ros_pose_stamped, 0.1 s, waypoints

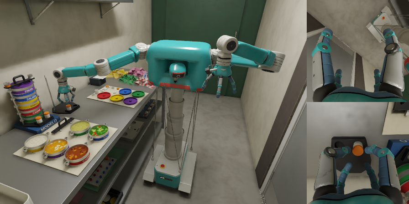R 389 -727 92, 0 -2 -100, 69 -72 1, 46, tips 0 -30 123, 29 0 123, 0 30 124, -29 0 123. L 408 278 341, 0 0 -100, 0 -100 0, 126, tips 0 73 123, 73 0 123, 0 -73 123, -73 0 123. Base. Camera 1259 234 696, -83 -29 -47, -32 95 0
right_pose: {position: {x: 0.3890, y: -0.7268, z: 0.0925}, orientation: {x: 0.927, y: 0.374, z: -0.006, w: 0.010}}
right_gripper: {position: 0.0462}
right_thumb: {thumb_x: 0.0000, thumb_y: -0.0297, thumb_z: 0.1231}
right_index: {index_x: 0.0291, index_y: 0.0000, index_z: 0.1232}
right_middle: {middle_x: 0.0000, middle_y: 0.0299, middle_z: 0.1236}
right_ring: {ring_x: -0.0293, ring_y: 0.0000, ring_z: 0.1233}
left_pose: {position: {x: 0.4078, y: 0.2779, z: 0.3407}, orientation: {x: -1.000, y: 0.001, z: 0.001, w: 0.000}}
left_gripper: {position: 0.1261}
left_thumb: {thumb_x: 0.0000, thumb_y: 0.0727, thumb_z: 0.1231}
left_index: {index_x: 0.0728, index_y: 0.0000, index_z: 0.1231}
left_middle: {middle_x: 0.0000, middle_y: -0.0728, middle_z: 0.1231}
left_ring: {ring_x: -0.0728, ring_y: 0.0000, ring_z: 0.1231}
base: {forward: 0.0000, left: 0.0000, turn_left: 0.000}

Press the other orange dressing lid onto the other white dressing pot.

right_pose: {position: {x: 0.3744, y: -0.7253, z: 0.1300}, orientation: {x: 0.927, y: 0.374, z: -0.002, w: 0.011}}
right_gripper: {position: 0.0464}
right_thumb: {thumb_x: 0.0000, thumb_y: -0.0295, thumb_z: 0.1231}
right_index: {index_x: 0.0290, index_y: 0.0000, index_z: 0.1233}
right_middle: {middle_x: 0.0000, middle_y: 0.0300, middle_z: 0.1236}
right_ring: {ring_x: -0.0291, ring_y: 0.0000, ring_z: 0.1234}
left_pose: {position: {x: 0.4072, y: 0.2781, z: 0.3406}, orientation: {x: -1.000, y: 0.000, z: 0.000, w: 0.000}}
base: {forward: -0.0001, left: 0.0000, turn_left: 0.000}
